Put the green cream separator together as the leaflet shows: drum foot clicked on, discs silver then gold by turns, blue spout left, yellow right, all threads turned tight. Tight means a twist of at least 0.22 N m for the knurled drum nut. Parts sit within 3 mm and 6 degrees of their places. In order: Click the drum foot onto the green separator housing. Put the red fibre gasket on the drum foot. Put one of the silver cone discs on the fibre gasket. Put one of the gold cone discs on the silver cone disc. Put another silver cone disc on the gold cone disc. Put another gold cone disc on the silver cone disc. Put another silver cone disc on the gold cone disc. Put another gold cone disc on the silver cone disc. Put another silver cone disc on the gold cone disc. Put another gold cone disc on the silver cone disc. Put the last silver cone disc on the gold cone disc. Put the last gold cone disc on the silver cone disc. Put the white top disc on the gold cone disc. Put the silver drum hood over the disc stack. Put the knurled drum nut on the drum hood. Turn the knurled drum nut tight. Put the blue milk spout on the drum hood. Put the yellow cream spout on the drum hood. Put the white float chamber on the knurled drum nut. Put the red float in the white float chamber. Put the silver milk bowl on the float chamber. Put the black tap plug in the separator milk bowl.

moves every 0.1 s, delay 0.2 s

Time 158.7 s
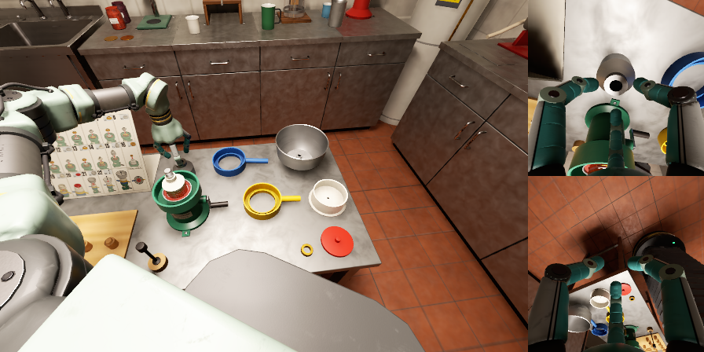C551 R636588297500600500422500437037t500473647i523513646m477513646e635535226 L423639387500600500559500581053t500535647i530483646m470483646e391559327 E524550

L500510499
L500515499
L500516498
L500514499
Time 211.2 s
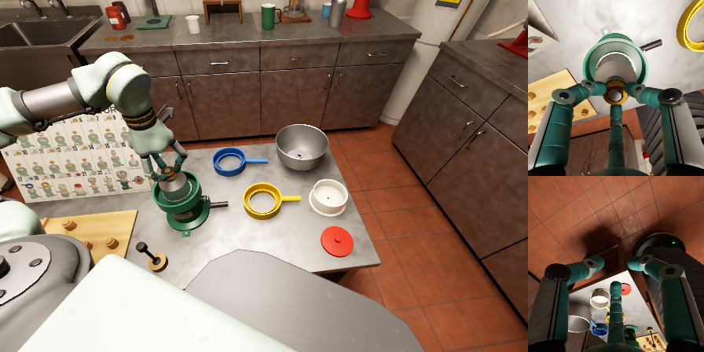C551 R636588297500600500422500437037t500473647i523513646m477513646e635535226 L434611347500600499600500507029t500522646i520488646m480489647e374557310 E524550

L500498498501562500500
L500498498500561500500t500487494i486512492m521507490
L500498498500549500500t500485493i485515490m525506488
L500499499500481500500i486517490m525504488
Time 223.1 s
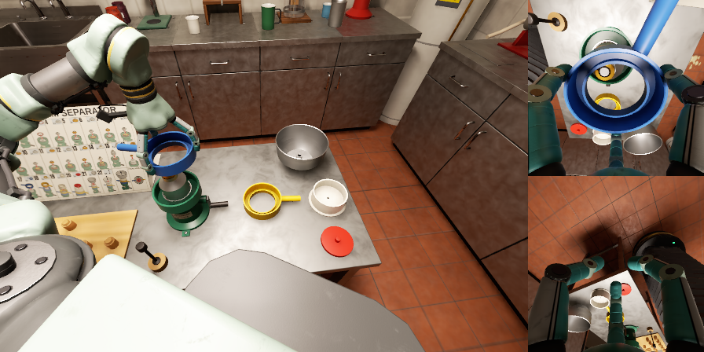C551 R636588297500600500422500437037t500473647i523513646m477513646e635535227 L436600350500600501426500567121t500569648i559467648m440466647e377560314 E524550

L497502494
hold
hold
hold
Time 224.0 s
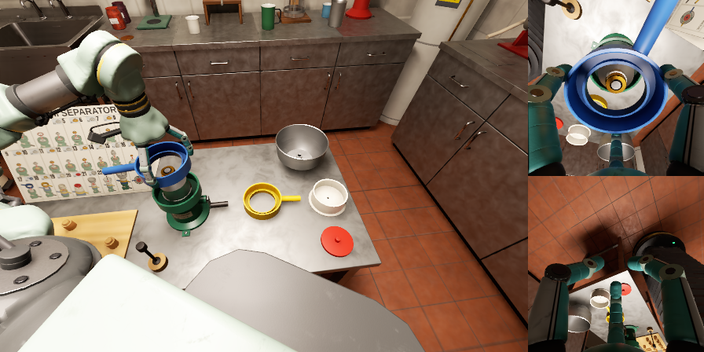C551 R636588297500600500422500437037t500473647i523513646m477513646e635535227 L434605347500600500413500549121t500569648i559467648m440467647e375561311 E524550

L500536498
L500530498
L500523498
L500515499
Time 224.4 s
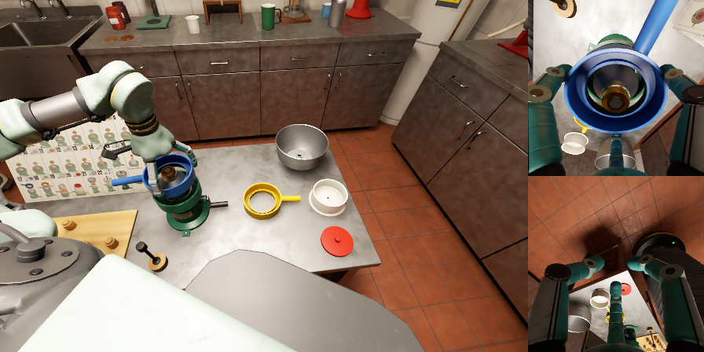C551 R636588297500600500422500437037t500473647i523513646m477513646e635535227 L434618347500600500413500549121t500569648i559467648m440467647e374563309 E524550

L500510499
L500505499
hold
hold
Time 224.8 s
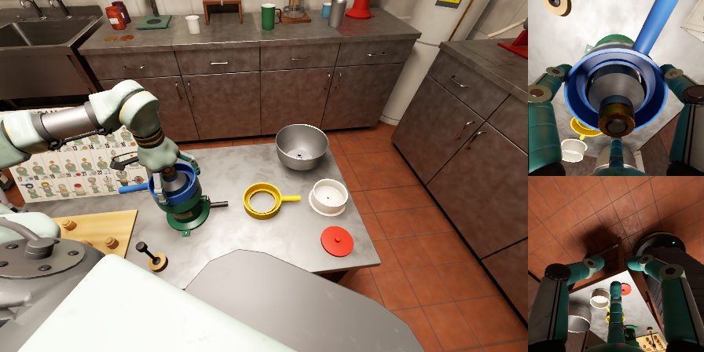C551 R636588297500600500422500437037t500473647i523513646m477513646e635535227 L434624347500600500413500549121t500569648i559466648m440467647e374565309 E524550

hold
hold
Le500496501
Lt500480502i469518500m532519500e500491502
hold
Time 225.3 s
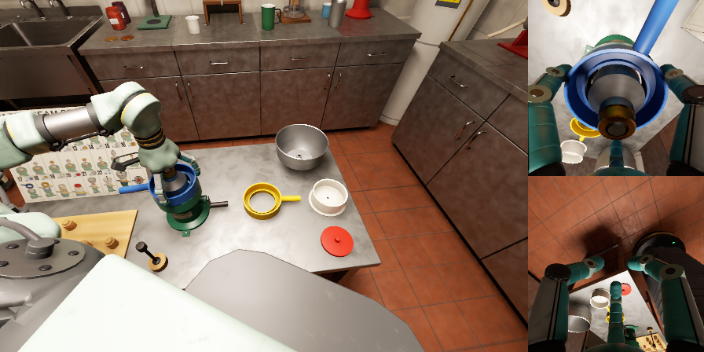C551 R636588297500600500422500437037t500473647i523513646m477513646e635535227 L434624347499600500413499549121t500569648i559467648m440467647e374565309 E524550

Le500491502
hold
Le499491501
Le500491502
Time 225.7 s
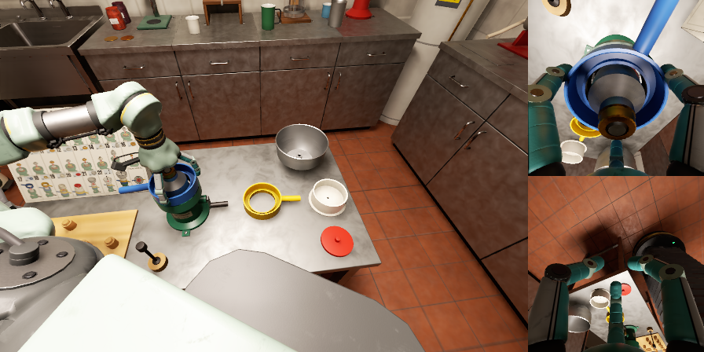C551 R636588297500600500422500437037t500473647i523513646m477513646e635535227 L434624347499600500413499549121t500569648i559467648m440467647e374561310 E524550

hold
Le500492502
hold
Re499499502 Le501490502
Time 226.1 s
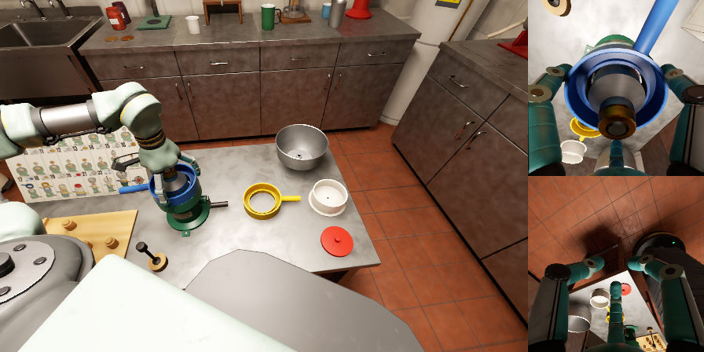C551 R636588297500600500422500437037t500473647i523513646m477513646e635536227 L434624347499600500413499549121t500569648i559467648m440467647e374559310 E524550

hold
Re499500504 Le501491502
hold
Re500501503 Le501490502
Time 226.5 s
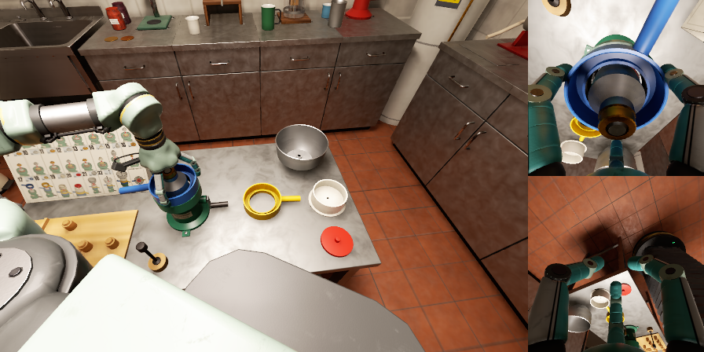C551 R636588297500600500422500437037t500473647i523513646m477513646e635535227 L434624347499600500413499549121t500569648i559467648m440467647e374555311 E524550

hold
Re500502502 Le502490502
hold
Re500502503 Le502489502
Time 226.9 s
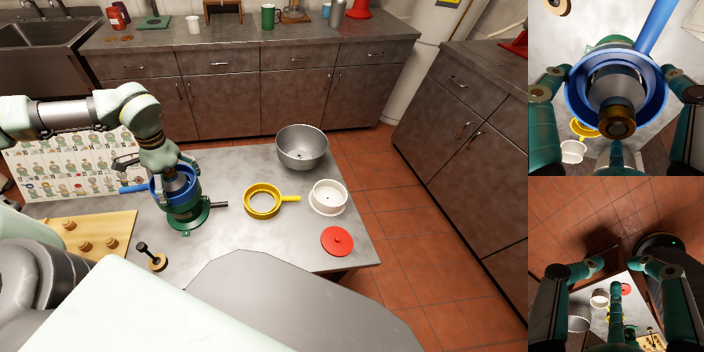C551 R636588297500600500422500437037t500473647i523513646m477513646e635536227 L434624347500600500413500549121t500569648i559467648m440467647e374553311 E524550

Le503489502
Le504485503
hold
Le504486503
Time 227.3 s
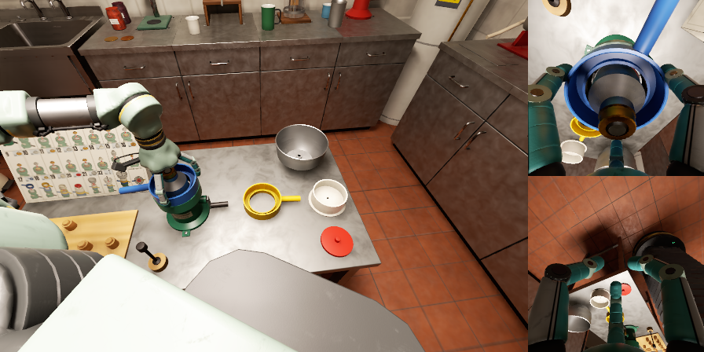C551 R636588297500600500422500437037t500473647i523513646m477513646e635536227 L434624347500600500413500549121t500569648i559467648m440467647e375549312 E524550

Le505486504
L498499499
hold
hold
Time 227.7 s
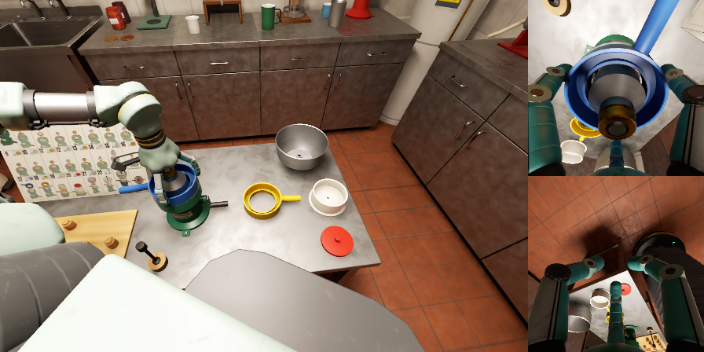C551 R636588297500600500422500437037t500473647i523513646m477513646e635536227 L434624347499600500413500549121t500569648i559467648m440467647e376544312 E524550

hold
L499500499t500487502i480512502m521512502
Lt500497501i495503501m505503501
Lt500501500i501500500m499500500
Lt500502500i502499500m498499500
Lt500503500i503498500m498499500
Lt500506500i504497501m496497501
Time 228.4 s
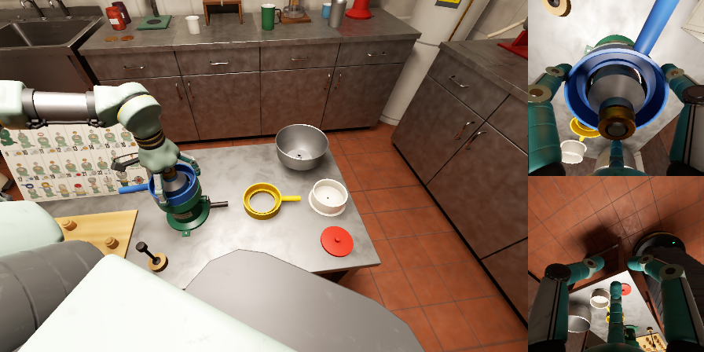C551 R636588297500600500422500437037t500473647i523513646m477513646e635536227 L433624347500600500413500549125t500571648i561466647m438466647e376545312 E524550

Lt500509499i508495500m492495500
Li507495499
Lt500504499m496497499
hold
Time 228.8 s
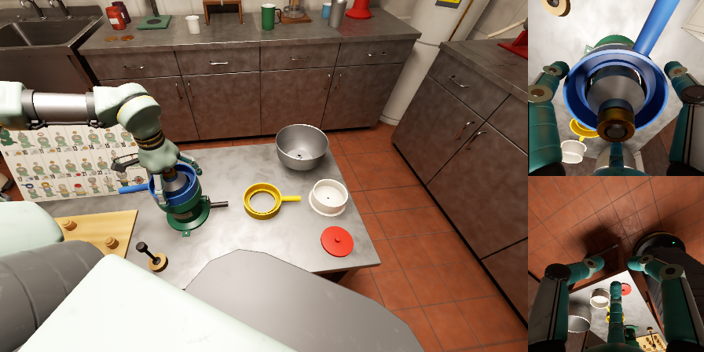C551 R636588297500600500422500437037t500473647i523513646m477513646e635536227 L433624347500600500413500549142t500580647i568462648m431461647e376545312 E524550

L500496499
L500488499
L502479499e499499499
L508471500500504500500e502498503
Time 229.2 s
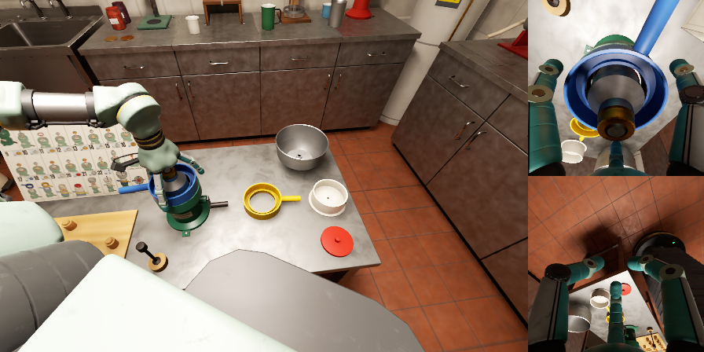C551 R636588297500600500422500437037t500473647i523513646m477513646e635536227 L434623347500600500413500549142t500582646i571460647m429460647e375545311 E524550

L518471500500510500500e510493512
L535478503500519500500e525487528
L549489505500526501500e537487540
L559502506500531500500e546491546
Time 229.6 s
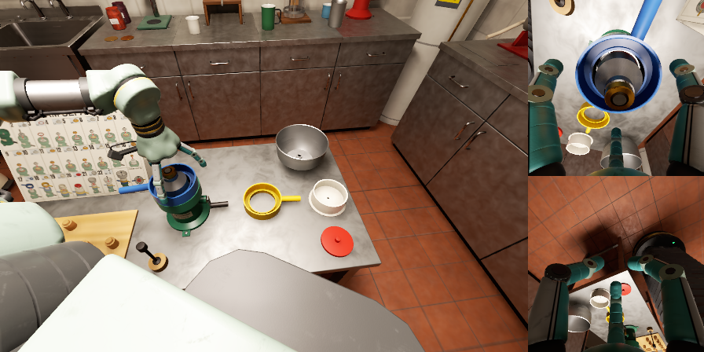C551 R636588297500600500422500437037t500473647i523513646m477513646e636536227 L440614347500600501419500558142t500582646i571460647m429459647e378543315 E524550

L561512506499532500500
L560519506500532499500
L558525506500531499500
L555530505500530499500
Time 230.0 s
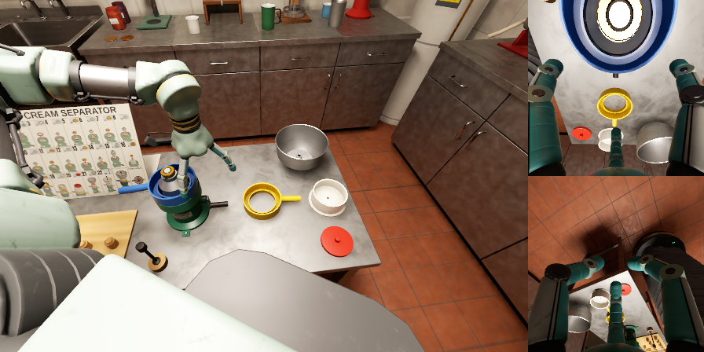C551 R636588297500600500422500437037t500473647i523513646m477513646e635536227 L461617349499600500447500585142t500582646i571460647m429459647e396540330 E524550

L552535505500528499500
L550539505501526499500
L546542505501524499500
L540542504501522499500
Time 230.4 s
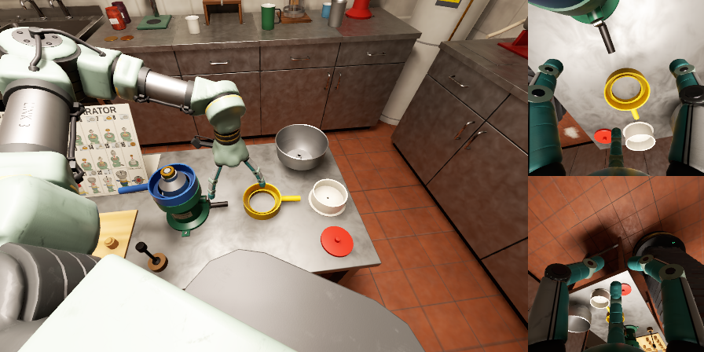C551 R636588297500600500422500437037t500473647i523513646m477513646e635536226 L480629351499600499480501598142t500582646i571459647m429459647e416544342 E524550

L533539504500519499500e542523512
Re499497503 L524531502501514499500e533518508
L515522501501509499500
L507510500
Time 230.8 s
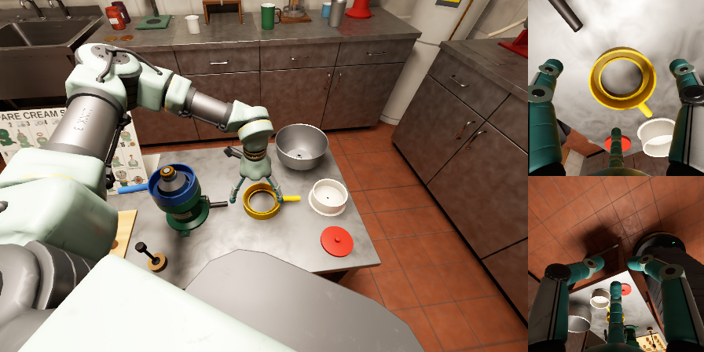C551 R636587297500600500422500437037t500473647i523513646m477513646e635536226 L494643353500600499505501600142t500582646i571459647m429459647e432551346 E524550

hold
L499500500500500500500
hold
hold
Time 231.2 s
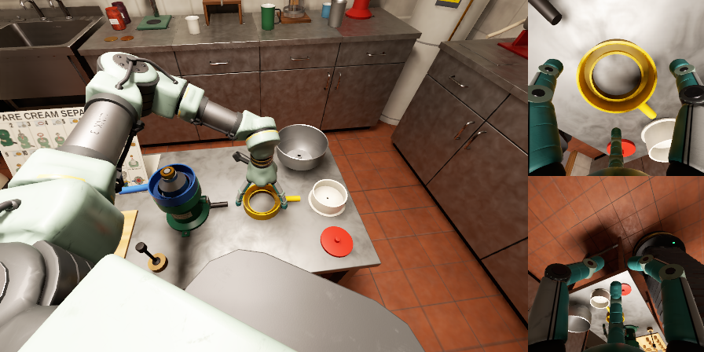C551 R636588297500600500422500437037t500473647i523513646m477513646e635536226 L496647353500600500509500600142t500582646i571459647m429459647e434554347 E524550

L499506500
L498514500
L498520500
L498521500
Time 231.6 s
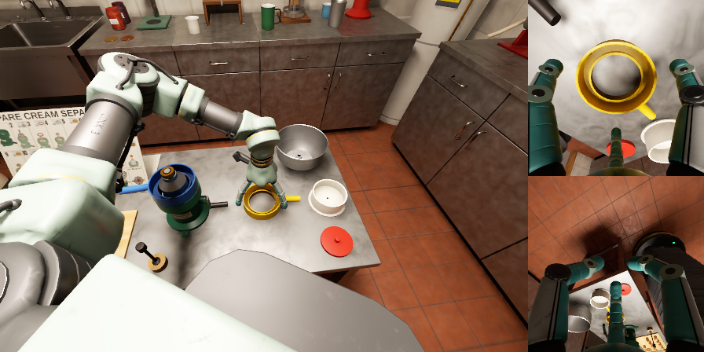C551 R636588297500600500422500437037t500473647i523513646m477513646e635536226 L496649353500600500509500600142t500582646i571459647m429459647e435555347 E524550

L499518500
L499514499
L500507499
hold
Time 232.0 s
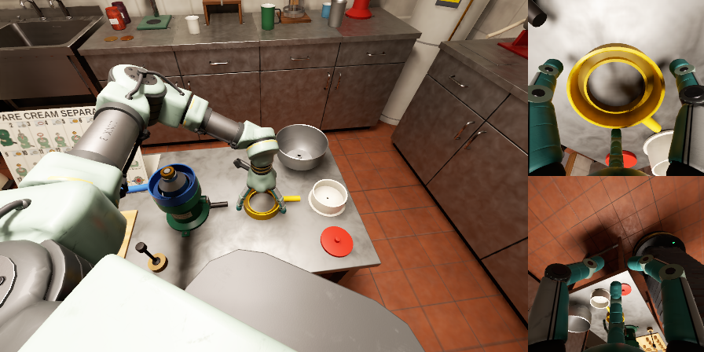C551 R636588297500600500422500437037t500473647i523513646m477513646e635536226 L495656353500600500509500600142t500582646i571459647m429459647e436560347 E524550

hold
L499499499
hold
hold
hold
L498499500
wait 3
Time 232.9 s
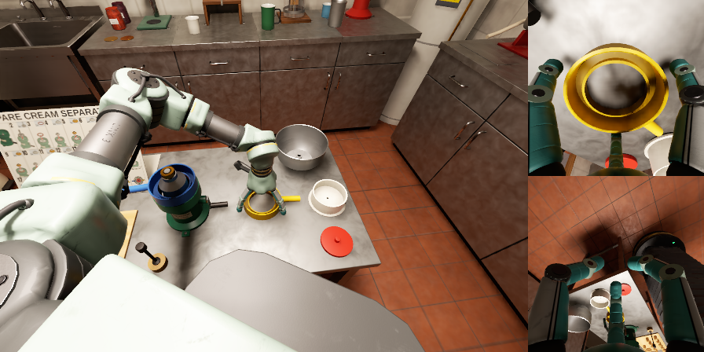C551 R636588297500600500422500437037t500473647i523513646m477513646e635536226 L495657353500600500509500600142t500582646i571459647m429459647e436561347 E524550

Lt500495500i497502500m504502500
Lt500487500i490506500m511506500
Lt500488500i490506500
Lt500491500i491505500m509505500
Lt500494500i500500499m500500499
Lt500498502i490505502m511506502
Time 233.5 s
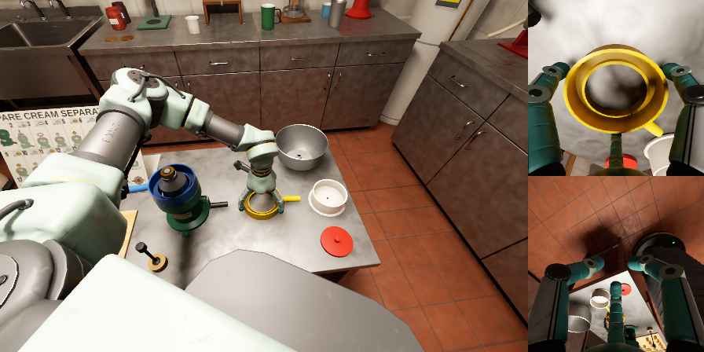C551 R636588297500600500422500437037t500473647i523513646m477513646e635536226 L495657353500600500509500600125t500570647i561465647m439465647e436561347 E524550

Lt500489503i477513502m524513502
Lt500480503i467520501m533520501
Li468517500m531517500
Lt500478502
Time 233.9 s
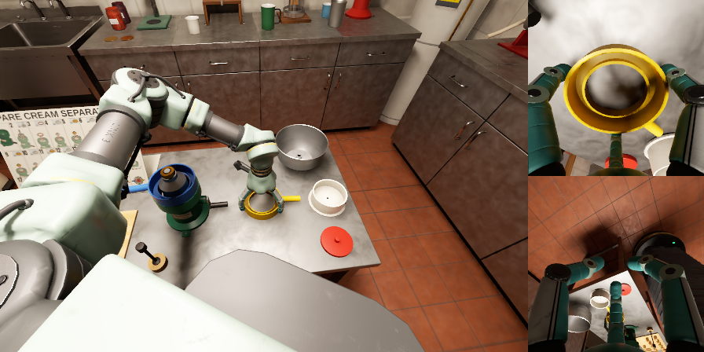C551 R636588297500600500422500437037t500473647i523513646m477513646e635536226 L495657353500600500509500600121t500570648i560466647m441466647e436561347 E524550

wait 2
Lt500479502i469517500m530517500
hold
L498498499
L498490499
L497479499
L493462499
L486450497
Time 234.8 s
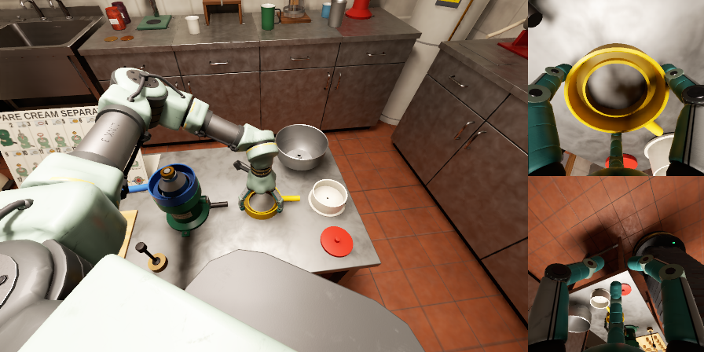C551 R636588297500600500422500437037t500473647i523513646m477513646e635536226 L495655353500600500509500600121t500570648i560467647m441467647e435559347 E524550

L478441497
L471438495e466459489
L464438495
L460440494
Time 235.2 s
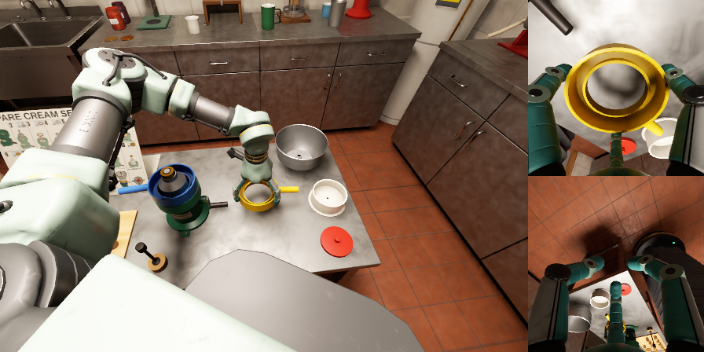C551 R636588297500600500422500437037t500473647i523513646m477513646e635536226 L490638353500600500509500600121t500570648i560467647m441467647e425546345 E524550

L456443494
L453445494
L449449493
L446453492i469518500m530518500
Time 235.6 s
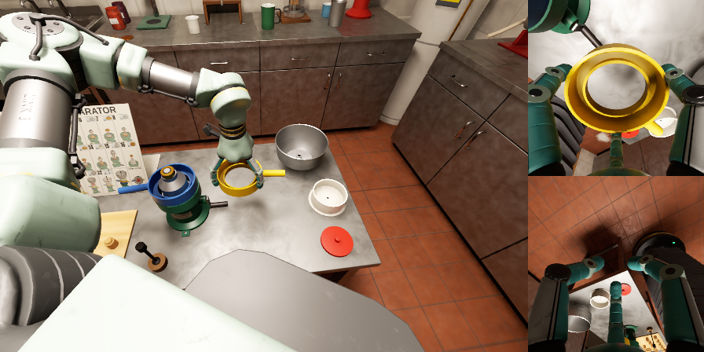C551 R636588297500600500422500437037t500473647i523513646m477513646e635535226 L476617351500600500509500600121t500570648i560467647m441467647e407534336 E524550

L441460492
L438468492
L436483492e453523461
L439496492e458533463
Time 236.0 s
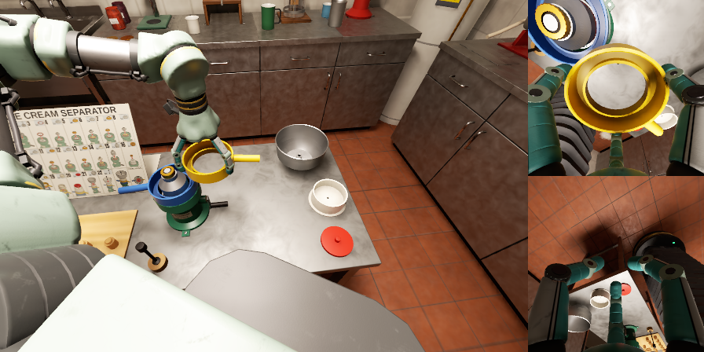C551 R636588297500600500422500437037t500473647i523513646m477513646e635535226 L453600349501600500509500600121t500570648i560467647m441467647e388533322 E524550

L451507493
L466511495
L482509498
hold
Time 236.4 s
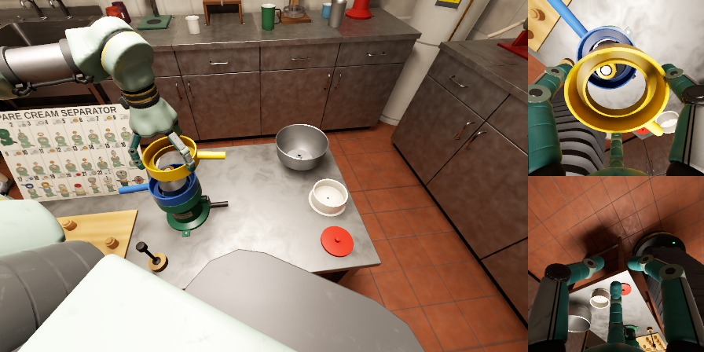C551 R636588297500600500422500437037t500473647i523513646m477513646e636535227 L436600347501600500509500600121t500570648i560467647m441467647e375544310 E524550

hold
hold
hold
L499504497i470519500m530519500
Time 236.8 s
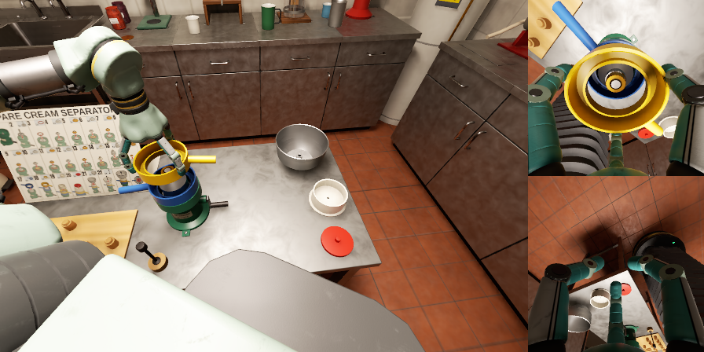C551 R636588297500600500422500437037t500473647i523513646m477513646e635535227 L433602347500600500509500600121t500570648i560467647m441467647e374545309 E524550

L499510497
L500519497
L500525498
L500525499
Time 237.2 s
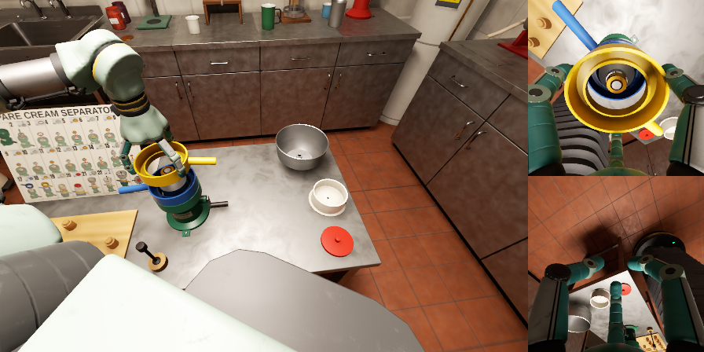C551 R636588297500600500422500437037t500473647i523513646m477513646e635535227 L433604346500600500509500600121t500570648i560467647m441467647e374546309 E524550

L500522499
L500515499
L500510499
hold
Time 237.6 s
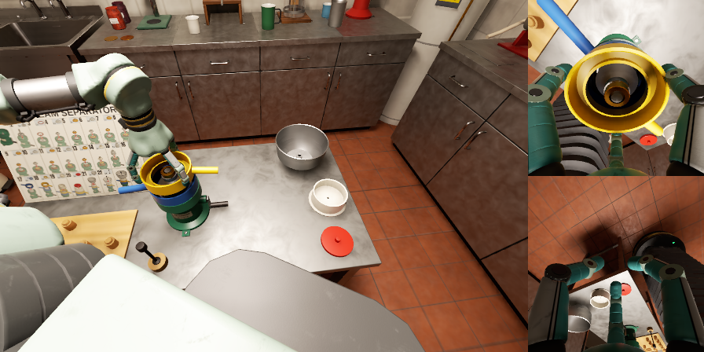C551 R636588297500600500422500437037t500473647i523513646m477513646e635535227 L433613346500600500509500600121t500570648i560467647m441467647e374548310 E524550

L500501499
hold
hold
Lt500484502i477514501m522515501
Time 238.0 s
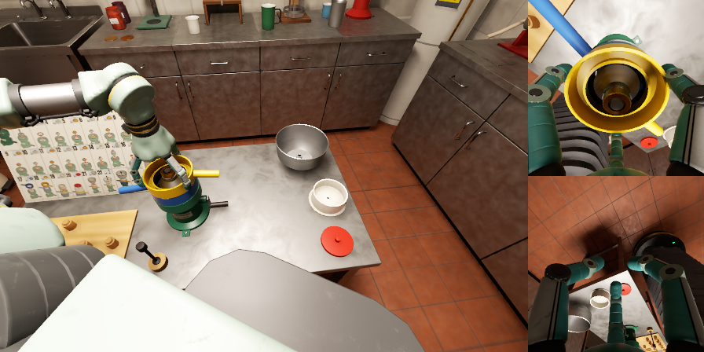C551 R636588297500600500422500437037t500473647i523513646m477513646e635535227 L434615347500600500509500600121t500570648i560467647m441467647e374548310 E524550

Lt500495501i492505501m507505501
Lt500501500i501500500m499500500
Lt500502500i502499500m498499500
Lt500503500i503498500m498498500
Lt500503500i503498500m497498500
Lt500505500i505497500m495496500
Li504497500
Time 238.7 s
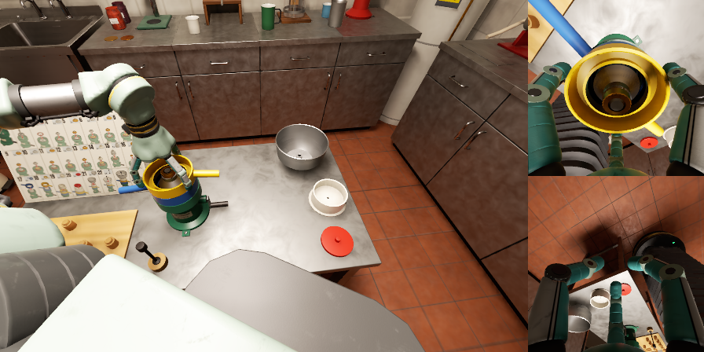C551 R636588297500600500422500437037t500473647i523513646m477513646e635535227 L434616347500600500509500600130t500575647i564465647m437465647e374548310 E524550

Lt500502499i502497500
Lm499499500
L499497499
L500488499
L502478499
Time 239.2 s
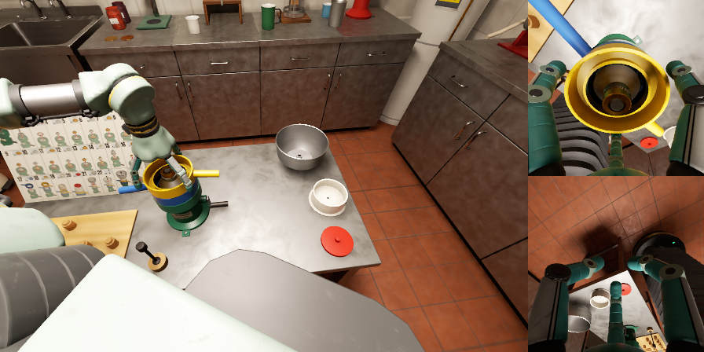C551 R636588297500600500422500437037t500473647i523513646m477513646e635535227 L434615346500600500509500600139t500578647i567461647m433462647e374548310 E524550

L513468500
L526465501
L545472503
L560484504
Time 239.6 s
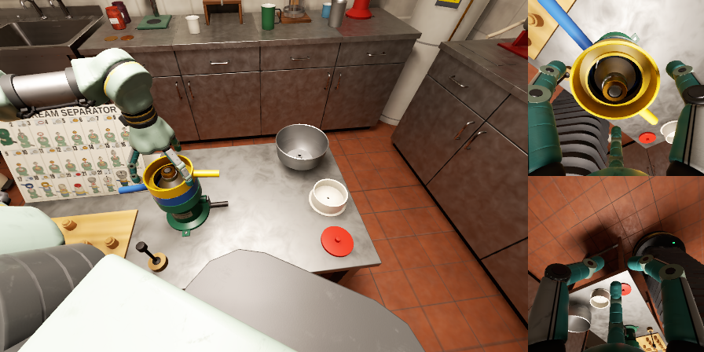C551 R636588297500600500422500437037t500473647i523513646m477513646e635535227 L438606347500600500509500600139t500578647i567461647m432461647e376544312 E524550

L569498505
L571506505
L570513505
L569517504
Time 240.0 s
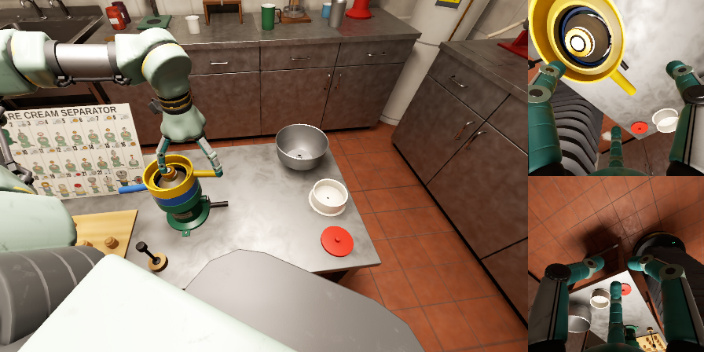C551 R636588297500600500422500437037t500473647i523513646m477513646e635535227 L463604349499600500509500600139t500578646i567461647m432461647e394536328 E524550

L568520504
L567522505
L566524505
L565526505
